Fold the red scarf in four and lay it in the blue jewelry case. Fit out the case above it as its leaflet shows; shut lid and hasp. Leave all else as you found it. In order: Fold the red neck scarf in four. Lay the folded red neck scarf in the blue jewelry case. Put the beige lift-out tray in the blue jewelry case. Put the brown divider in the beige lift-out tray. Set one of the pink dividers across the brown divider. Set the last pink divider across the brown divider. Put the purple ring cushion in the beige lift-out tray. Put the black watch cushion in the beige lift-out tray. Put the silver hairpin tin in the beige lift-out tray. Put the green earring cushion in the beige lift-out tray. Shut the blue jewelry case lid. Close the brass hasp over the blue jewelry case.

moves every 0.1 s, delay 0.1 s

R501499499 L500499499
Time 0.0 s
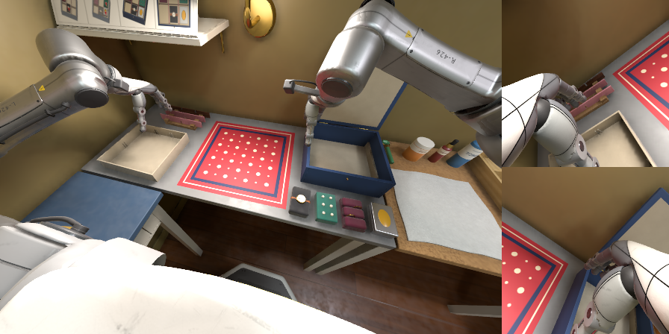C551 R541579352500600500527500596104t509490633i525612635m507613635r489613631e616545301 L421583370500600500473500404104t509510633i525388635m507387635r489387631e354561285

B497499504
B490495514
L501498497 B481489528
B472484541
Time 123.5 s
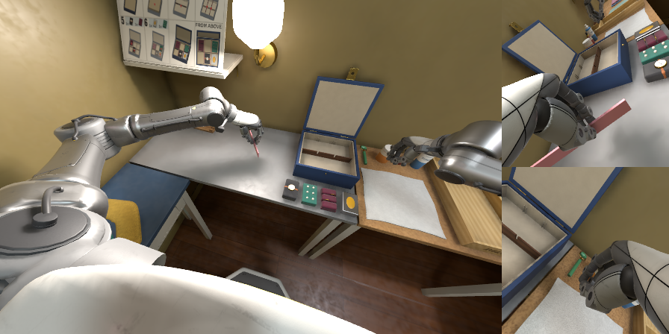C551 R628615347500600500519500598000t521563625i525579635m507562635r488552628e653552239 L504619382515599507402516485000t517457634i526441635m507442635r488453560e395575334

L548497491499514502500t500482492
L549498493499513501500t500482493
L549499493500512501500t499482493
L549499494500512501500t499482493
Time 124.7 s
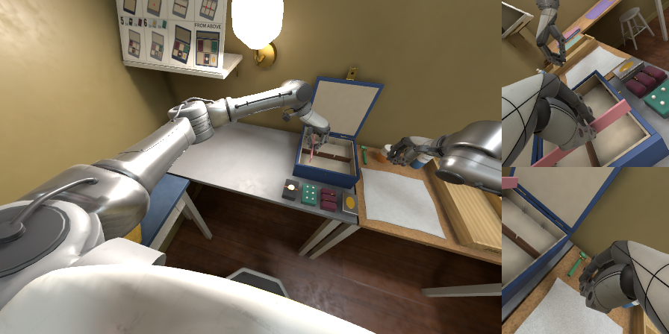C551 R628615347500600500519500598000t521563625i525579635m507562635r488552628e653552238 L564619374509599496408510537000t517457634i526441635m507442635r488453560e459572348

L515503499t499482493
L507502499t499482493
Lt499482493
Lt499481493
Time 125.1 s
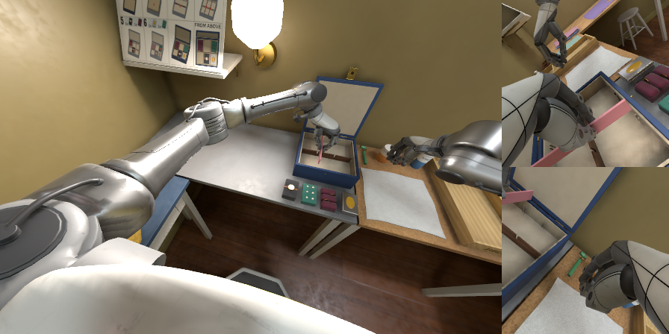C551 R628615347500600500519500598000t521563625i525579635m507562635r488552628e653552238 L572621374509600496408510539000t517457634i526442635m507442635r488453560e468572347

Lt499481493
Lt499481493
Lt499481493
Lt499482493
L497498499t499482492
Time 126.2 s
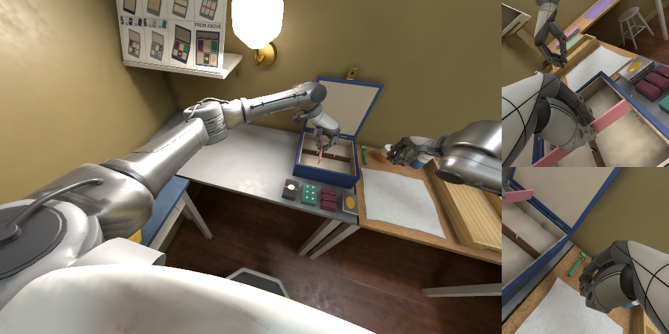C551 R628615347500600500519500598000t521563625i525579635m507562635r488552628e653552238 L571621374509600497408510538000t517457634i526442635m507442635r488453560e467572347

L497507499502497498500t499482493
L496509499502497498500t499482493
L498509498t499482493
L498506497t498482493
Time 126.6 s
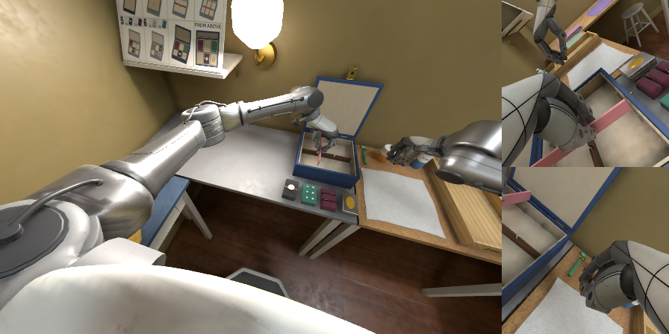C551 R628615347500600500519500598000t521563625i525579635m507562635r488552628e653552238 L571624374511599499407511536000t517457634i526442635m507442635r488453560e465574347

L499503496t498482493
L498501498499500501500t498482493i498509497
L498501499498500501500t498482493
L499500500498500500500t498482493
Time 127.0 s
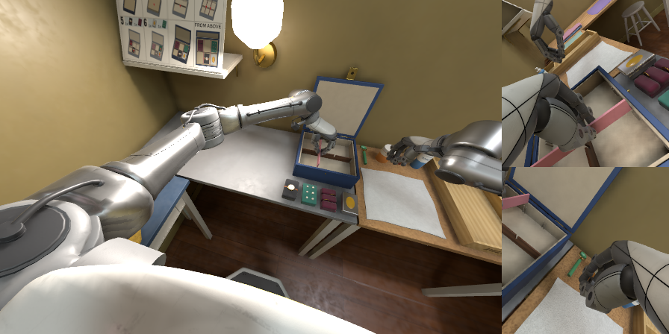C551 R628615347500600500519500598000t521563625i525579635m507562635r488552628e653552238 L571626373511599499407511535000t517457634i526442635m507442635r488453560e465575346

L499500500498500500500t498481493
Lt498481493
L499499500t498481492
Lt498481492
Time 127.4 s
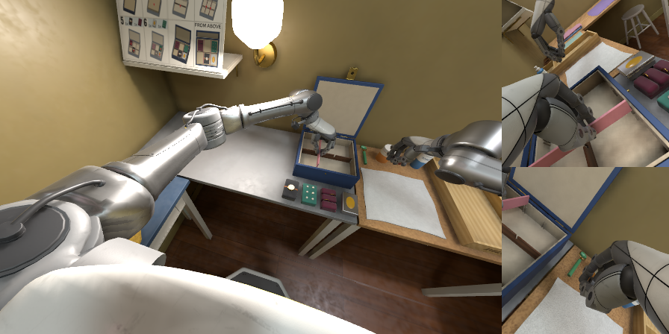C551 R628615347500600500519500598000t521563625i525579635m507562635r488552628e653552238 L571626373510599496407511535000t517457634i526442635m507442635r488453560e466576346

Lt498481492
Lt498482493
Lt498482493
Lt498482493
L498499499499499501500t498482493
L498499499498499501500t498482493
L499500499498499501500t498482493
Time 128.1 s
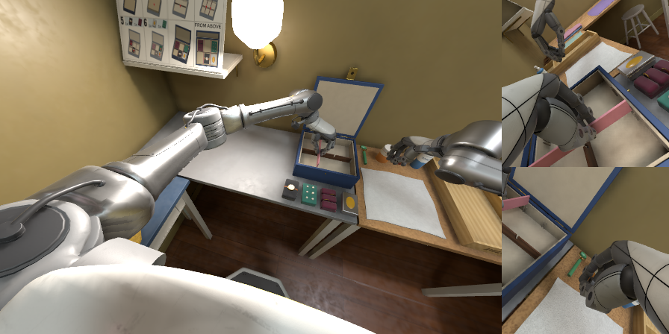C551 R628615347500600500519500598000t521563625i525579635m507562635r488552628e653552238 L571626374510599496407511535000t517457634i526442635m507442635r488453560e466575346

L499501499t498482493
L499503498499500500500t498482493
L499504499t498482493
L499505499t498482493
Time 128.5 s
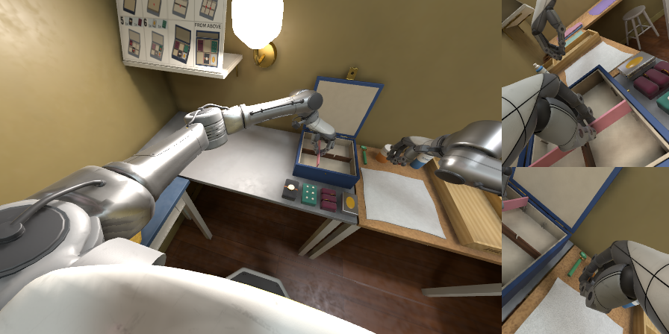C551 R628615347500600500519500598000t521563625i525579635m507562635r488552628e653552238 L571627373509599493406511534000t517457634i526442635m507442635r488453560e467576346

L498504499t498482493
L498502499t498482493
Lt498482493
Lt498482493
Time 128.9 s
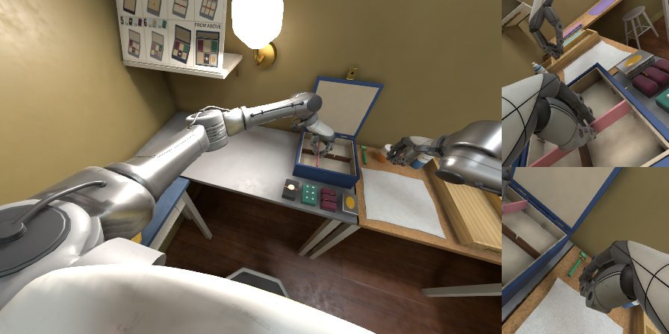C551 R628615347500600500519500598000t521563625i525579635m507562635r488552628e653552238 L571629373509599493406511534000t517457634i526442635m507442635r488453560e467577345

Lt498482493
Lt498482493
L499501499t498482493
L499503499t498482493
L499504499t498482493
L498503499t498482493
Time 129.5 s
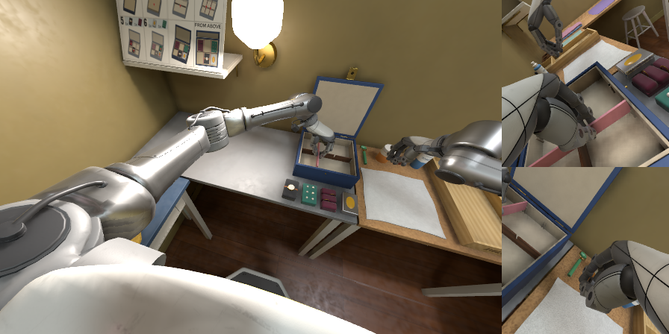C551 R628615347500600500519500598000t521563625i525579635m507562635r488552628e653552238 L571631373509599493406511534000t517457634i526442635m507442635r488453560e468577345

L498502499t498482493
Lt498482493
Lt498482493
Lt498482493
Lt498482493
L499501499t497482493
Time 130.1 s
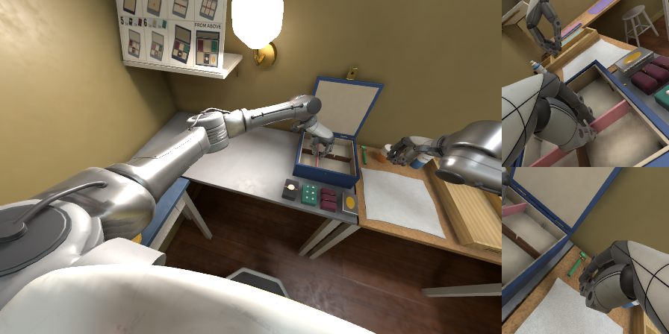C551 R628615347500600500519500598000t521563625i525579635m507562635r488552628e653552238 L571632373509599493406511534000t517457634i526442635m507442635r488453560e468578345

L499504499t497482493
L499507499t497482493
L498506499t497482493
L498503499t497482493
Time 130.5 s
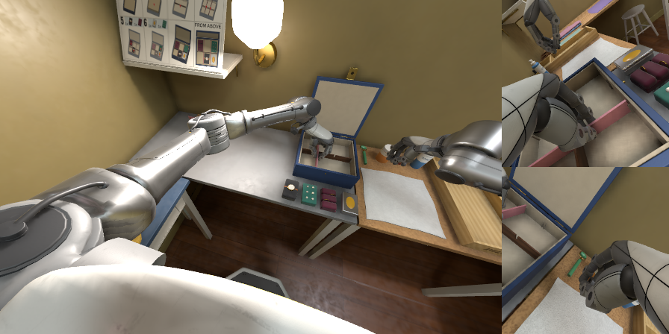C551 R628615347500600500519500598000t521563625i525579635m507562635r488552628e653552238 L571634374509599493406511534000t517457634i526442635m507442635r488453560e468579344

Lt497482493
Lt497482493
L499500498t497482493
Lt498486495i498507497m500506497
Lt499495498i499502499m500502499
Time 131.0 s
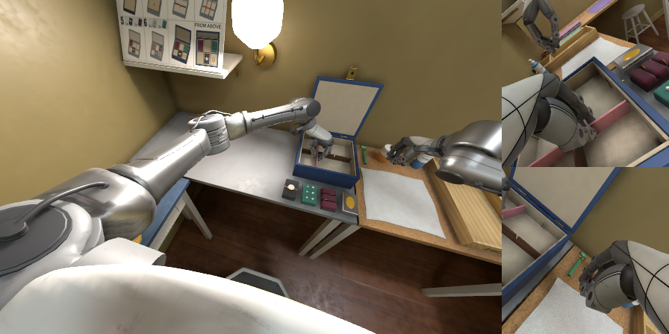C551 R628615347500600500519500598000t521563625i525579635m507562635r488552628e653552238 L571634374509599493406511534000t517457634i526442635m507442635r488453560e469579344

Lt500501500i500499500m500499500
hold
Li500499500m500499500
Lt500501500i500499500m500499500
Lt500503500i500497500m500497500
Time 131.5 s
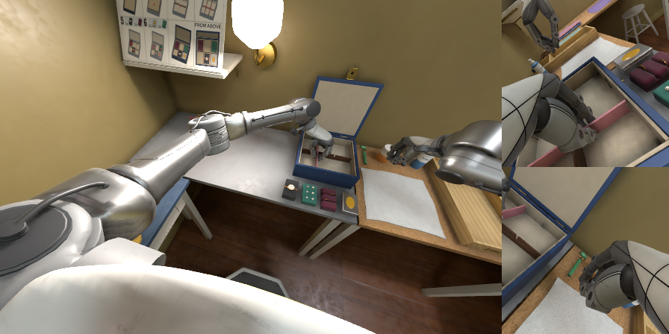C551 R628615347500600500519500598000t521563625i525579635m507562635r488552628e653552238 L571635373509599493406511534002t517459634i526440635m507441635r488453560e469579344

Lt499507500i500493500m500493500r500502503
Lr501503507
Lr501503507
Lr500501506
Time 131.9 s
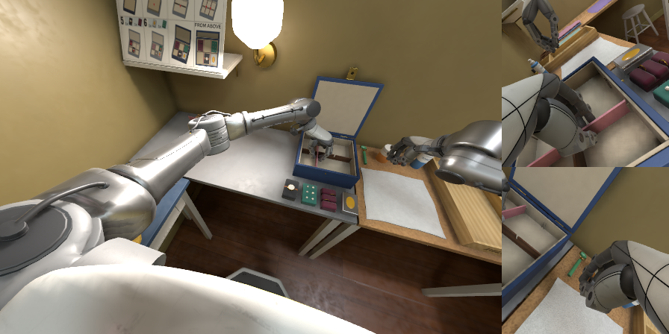C551 R628615347500600500519500598000t521563625i525579635m507562635r488552628e653552238 L571635373509599493406511534014t516465634i526434635m507435635r489455563e468579344

Lm500499500r500500504
Lr500500503
hold
hold
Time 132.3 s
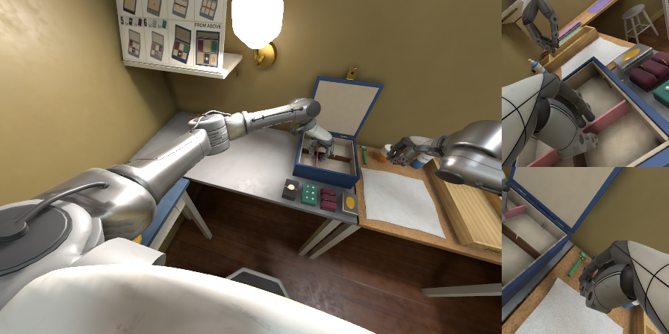C551 R628615347500600500519500598000t521563625i525579635m507562635r488552628e653552238 L571635373509599493406511534017t516466634i526433635m507433635r489456571e468579344

L498496499r500500501
L498492500
L497483500500499500500
L495477500500498500500e494486506
L486475503501495499500e481489508
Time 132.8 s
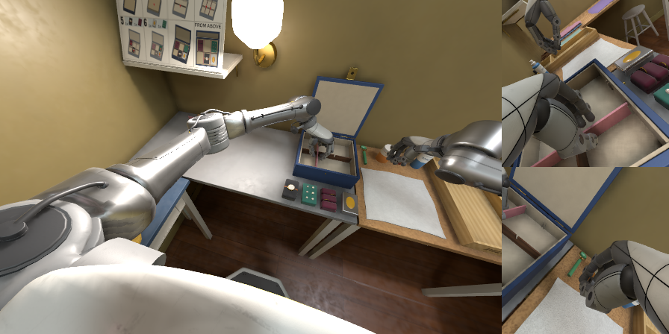C551 R628615347500600500519500598000t521563625i525579635m507562635r488552628e653552238 L571632373509599493406511533017t516466634i526433635m507433635r489456571e468578345

L474479507501492498500e467495508
L460488511501487498500
L451495514501484497500
L446500515501482497500
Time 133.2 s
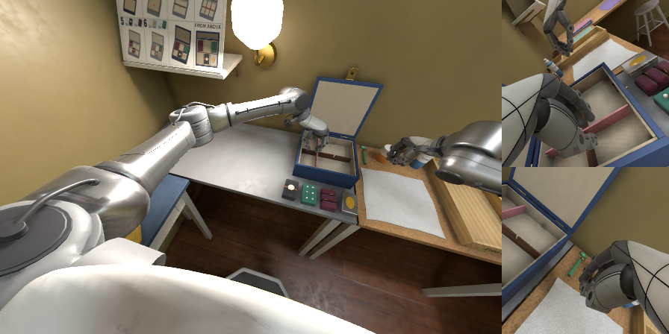C551 R628615347500600500519500598000t521563625i525579635m507562635r488552628e653552238 L561624377511599496403512522017t516466634i526433635m507433635r489456571e453575348

L444501515501482497500
L445502515501482497500
L445502516501481497500
L445502516501481497500
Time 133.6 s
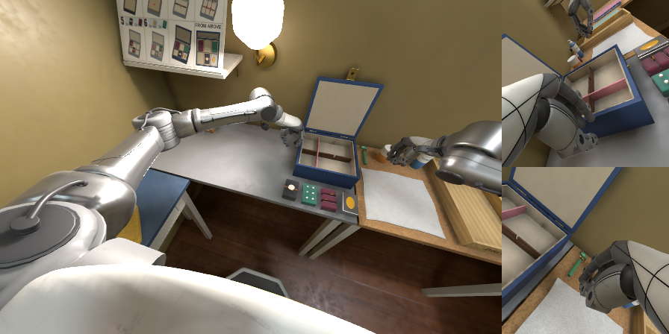C551 R628615347500600500519500598000t521563625i525579635m507562635r488552628e653552238 L540624383516599501401516497017t516466634i526433635m507433635r489456571e428579346

L445502516502482497500
L445502516502482497500
L445501515502481497500
L445501516501481497500
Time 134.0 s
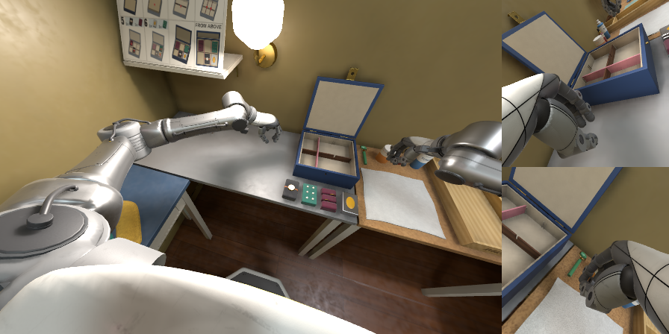C551 R628615347500600500519500598000t521563625i525579635m507562635r488552628e653552238 L518625390519598509406521472017t516466634i526433635m507433635r489456571e407583338

L446502516501481497500
L445502516502481498500
L446502515502481498500
L446502516502481497500
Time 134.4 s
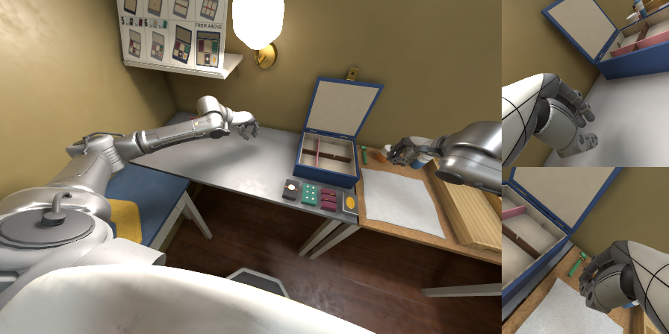C551 R628615347500600500519500598000t521563625i525579635m507562635r488552628e653552238 L495625397520597516419525448017t516466634i526433635m507433635r489456571e392586327

L446502516502481497500
L446502516502482498500e480507477
L447502516502482498500e483507479
L448502517502482498500e487508481
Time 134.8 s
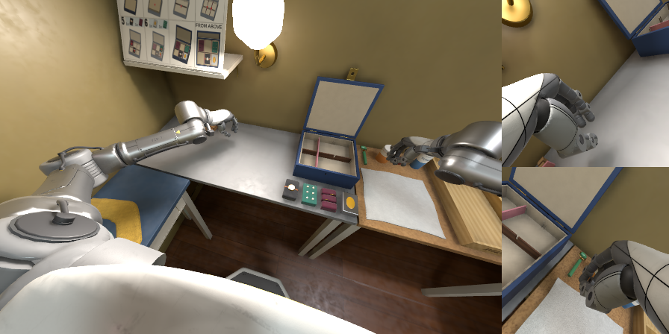C551 R628615348500600500519500598000t521563625i525579635m507562635r488552628e653552239 L473626404519595523436530429017t516466634i526433635m507433635r489456571e381589316

L452503519502483498500
L461504522501487498500
L470506526501491499500
L479506530
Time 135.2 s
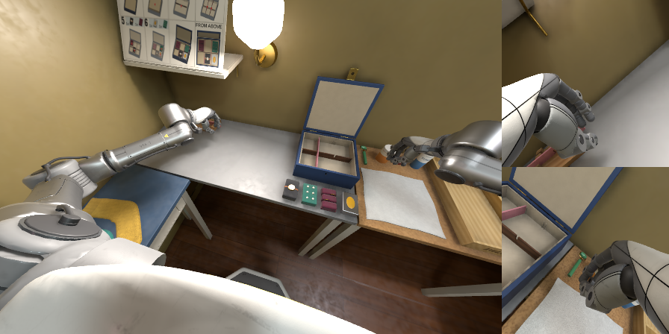C551 R628615348500600500519500598000t521563625i525579635m507562635r488552628e653552239 L454627413516594529455533417017t516466634i526433635m507433635r489456571e377592310

L485507532
L488507533
L488507533
L488506533
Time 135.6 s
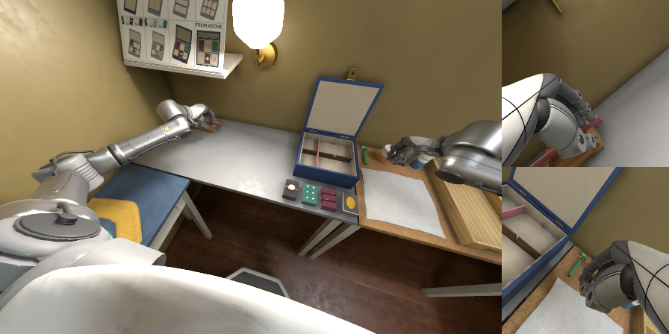C551 R628615348500600500519500598000t521563625i525579635m507562635r488552628e653552239 L446630426516594530458533416017t516466634i526433635m507433635r489456571e381590315

L488506533
L489506531
L490505529
L492504522
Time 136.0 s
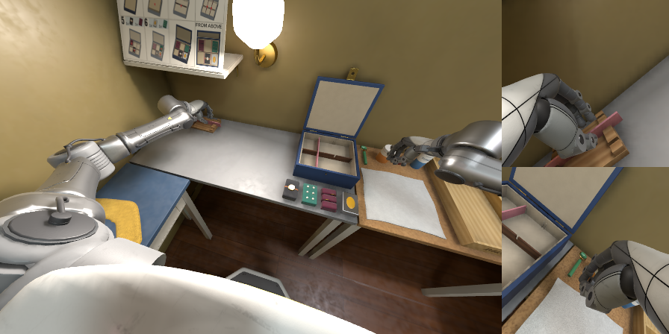C551 R628615347500600500519500598000t521563625i525579635m507562635r488552628e653552238 L441633440516594530458533416017t516466634i526433635m507433635r489456571e387586323

L495502514
L498501505
hold
L500499499
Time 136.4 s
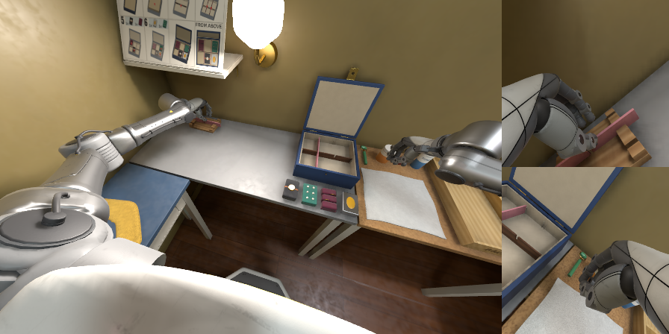C551 R628615347500600500519500598000t521563625i525579635m507562635r488552628e653552238 L439635446516594530458534416017t516466634i526433635m507433635r489456571e391584328

hold
hold
L501502499
L502505499500499500500
L502509499
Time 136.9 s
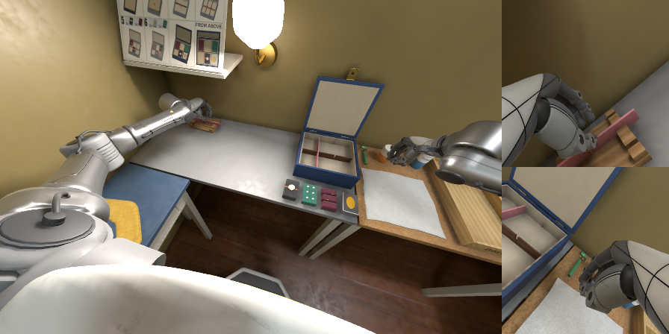C551 R628615347500600500519500598000t521563625i525579635m507562635r488552628e653552238 L439635447515594530458534416017t516466634i526433635m507433635r489456571e392584328

L501511499
L501511499
L500509499
L500505499
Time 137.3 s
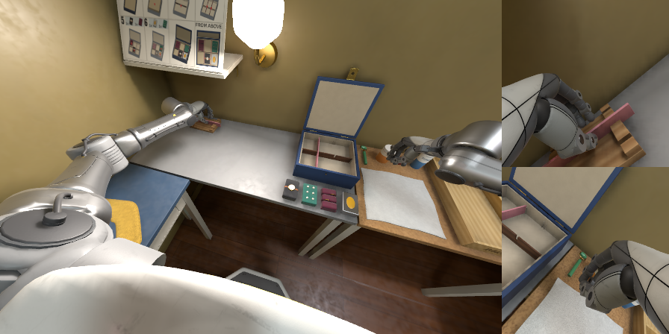C551 R628615347500600500519500598000t521563625i525579635m507562635r488552628e653552238 L440640447515594530459534415017t516466634i526433635m507433635r489456571e394587328

hold
hold
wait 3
L501499499
hold
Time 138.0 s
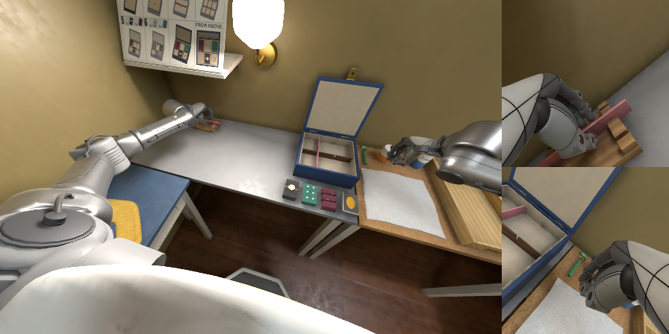C551 R628615347500600500519500598000t521563625i525579635m507562635r488552628e653552238 L440641447515594530459534415017t516466634i526433635m507433635r489456571e394588328

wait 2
Lt501497500i500503500m500503500
Lt501495500i500505500m500504500
Li500505500m500504500
Lt501496500i500505500m500504500
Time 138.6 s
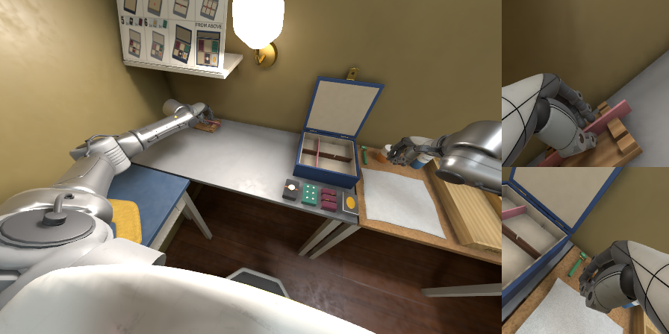C551 R628615347500600500519500598000t521563625i525579635m507562635r488552628e653552238 L440641447515594530459534415012t516464634i526435635m507435635r489456571e395588328

Lt501496500i500505500m500504500
Li500505500m500504500
Li500506500m500505500
Lt500501500i499501499m500505500
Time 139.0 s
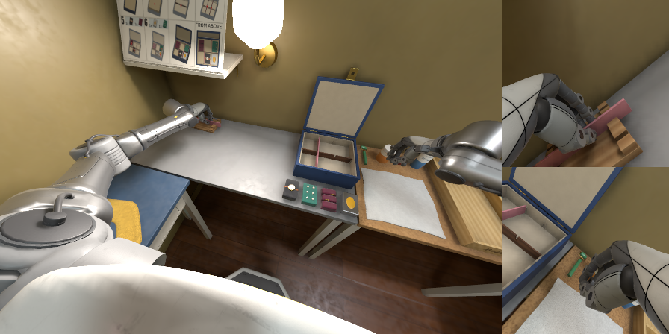C551 R628615347500600500519500598000t521563625i525579635m507562635r488552628e653552238 L440641447515594530459534415003t517460634i526440636m507440635r489456571e395588328

Lt500496499i499504499m499501500
Lt501487496i498506497m499502498r500500498
Lt502480492i498509496m499505496r500500497
Lt502479492i497510496m500507496r500500497
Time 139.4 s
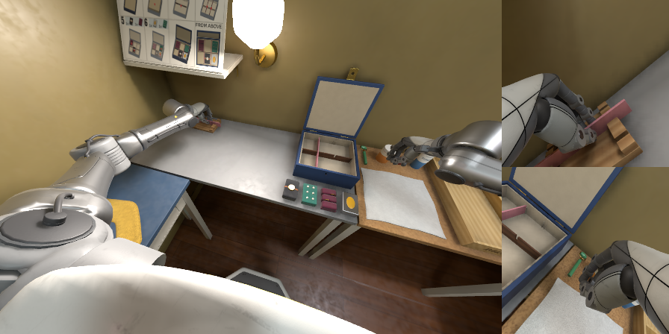C551 R628615347500600500519500598000t521563625i525579635m507562635r488552628e653552238 L440641447515594530459534415001t517460634i526442636m507443635r489456571e395588328

Lt502480493i497511496r500500497
Lt501482493r500500497
Lt501482493r500500497
Lt501481492r500500497
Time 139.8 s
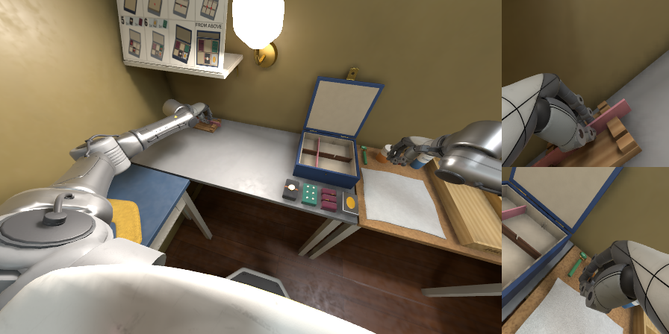C551 R628615347500600500519500598000t521563625i525579635m507562635r488552628e653552238 L440641447515594530459534415000t517458634i525442636m507443634r489456567e395588328

Lt501481493r500499497
L501496498t501482493r500499497
L501493498t501482493r500499497
L500487497t501482493
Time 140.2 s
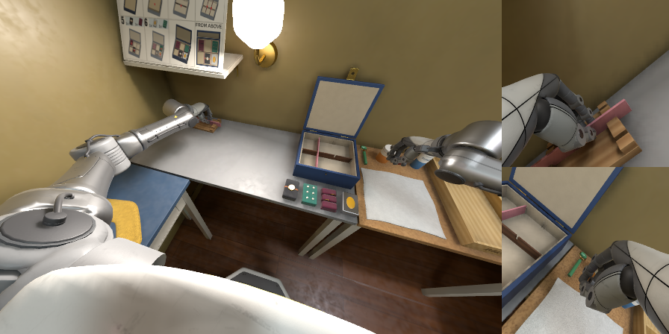C551 R628615347500600500519500598000t521563625i525579635m507562635r488552628e653552238 L440641447515594530459534415000t517458634i525442636m507443634r489455563e394588328

L500482495t501481493r500499498
L502480487500502501500t501482493
L506483476500503501500t501481493r500499499
L508487464500504501500t501481493
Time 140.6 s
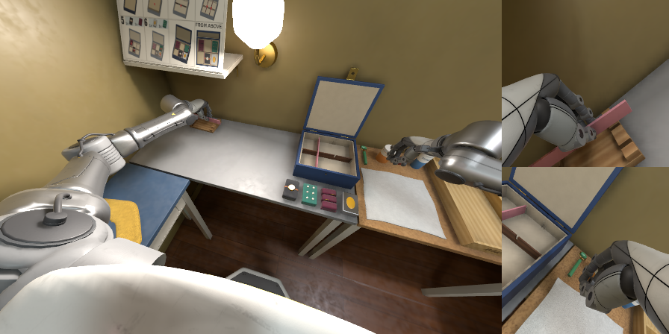C551 R628615347500600500519500598000t521563625i525579635m507562635r488552628e653552238 L441635445515594530458534416000t517458634i525442636m507443634r489454560e391586326

L510491455499506500500t501481493
L511493450499507500500t501481493e473495477
L512494448499507501500t500481493e474495476
L514495448499507501500t500481493e478496478
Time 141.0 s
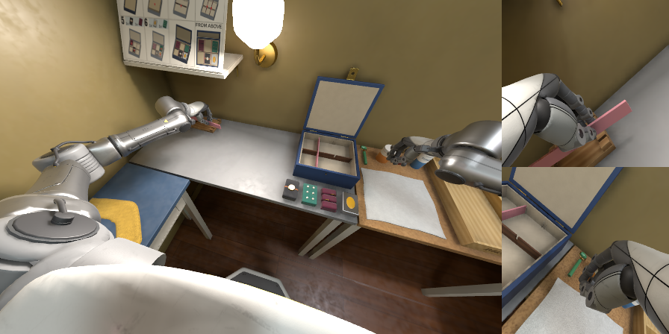C551 R628615347500600500519500598000t521563625i525579635m507562635r488552628e653552238 L445631428515594529452533419000t517458634i525442636m507443634r489454560e380585317

L515495450499507500500t500481493
L520495455498508501500t500481493
L527494462498510501500t500481493
L535494469498513502500t500481493
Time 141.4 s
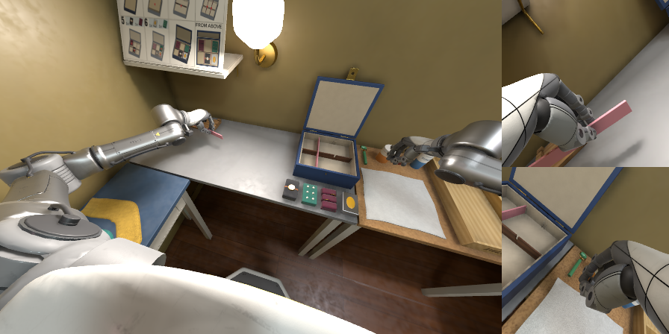C551 R628615348500600500519500598000t521563625i525579635m507562635r488552628e654552239 L451628409517595527444532424000t517458634i525442636m507443634r489454560e372584308

L541494476498514502500t500481493
L545494480498515502500t500481493
L546494481499515502500t500481493
L546493481499515502500t500481493
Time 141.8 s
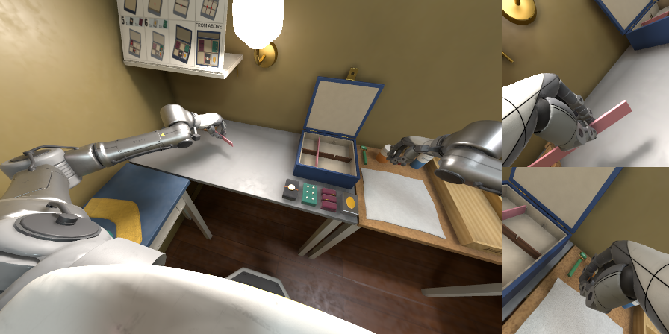C551 R628615348500600500519500598000t521563625i525579635m507562635r488552628e653552239 L467626398518596522429528435000t517458634i525442636m507443634r489454560e374582312

L546493481499515502500t500481493i498510496
L546492481498515502500t500481492
L545492481498515502500t500481492
L545492482499515502500t499481492
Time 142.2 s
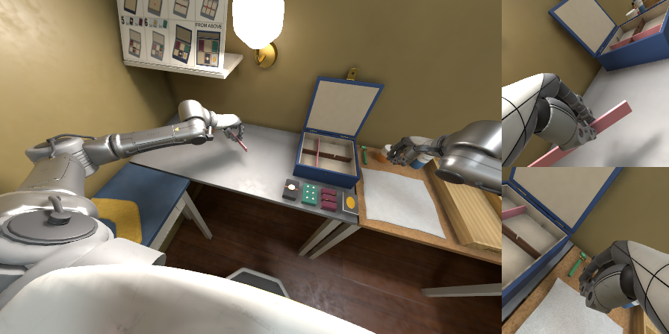C551 R628615348500600500519500598000t521563625i525579635m507562635r488552628e653552239 L486624390519597517416525451000t517458634i526442636m507443634r489454560e382580322

L545492482499515502500t499482492
L544493482499514502500t499481492
L545493482499514502500t499481492
L545493482499514502500t499481493
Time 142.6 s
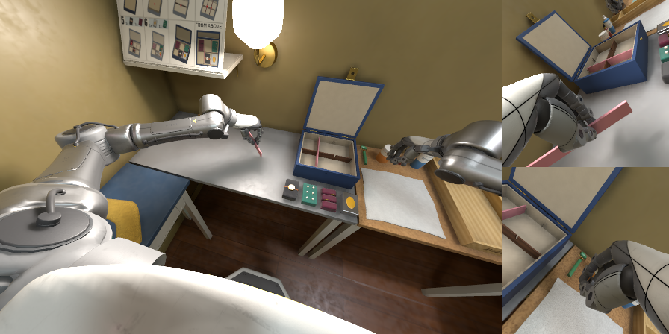C551 R628615347500600500519500598000t521563625i525579635m507562635r488552628e653552239 L505621383518598511407521469000t517458634i526443636m507443634r489454560e393579331

L545492483499514502500t499481493
L545494485499514502500t499481493
L545495487499514502500t499481492
L546497490499513502500t499481492
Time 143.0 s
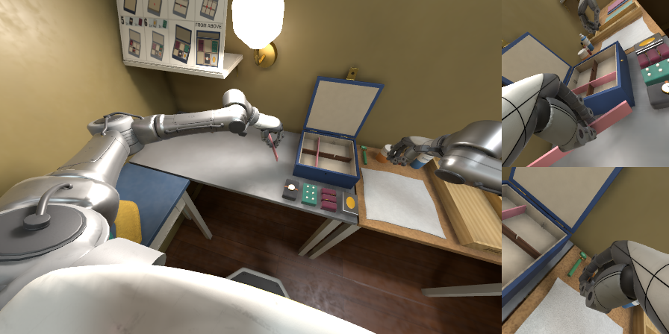C551 R628615347500600500519500598000t521563625i525579635m507562635r488552628e653552238 L524619376517598506402517489000t517458634i526443636m507443634r489454560e409577340

L547497492499513502500t499481492
L547498493499512501500t499481493
L547498494500512501500t499481493e554493511
L547499494500512501500t499481493e555491508
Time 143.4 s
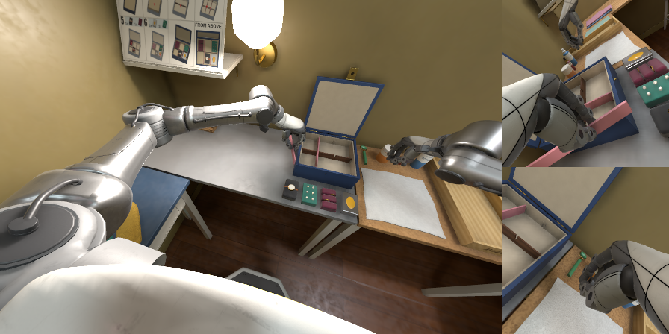C551 R628615347500600500519500598000t521563625i525579635m507562635r488552628e653552238 L544619373514599501401514507000t517458634i526443636m507443634r489454560e429575347

L547498494500511502500t499481493e558493504
L547498494500511502500t499481492e560496499
L548499494500512501500t499481492e562495495
L546499495500511501500t499481492
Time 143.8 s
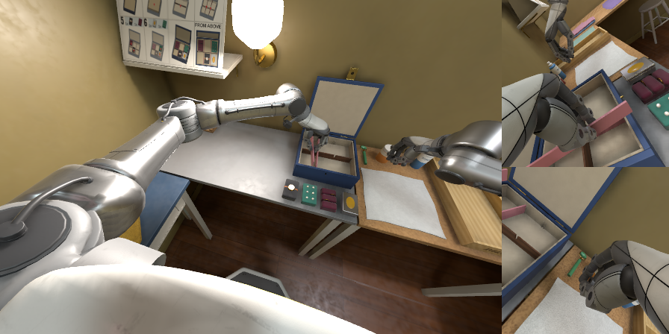C551 R628615347500600500519500598000t521563625i525579635m507562635r488552628e653552238 L564619370511599498404511524000t517458634i526443636m507443634r489454560e452572349

L543500496500509501500t499481493
L537501497500507501500t498481493
L530504497t498481493
L522504498501501500500t498481493
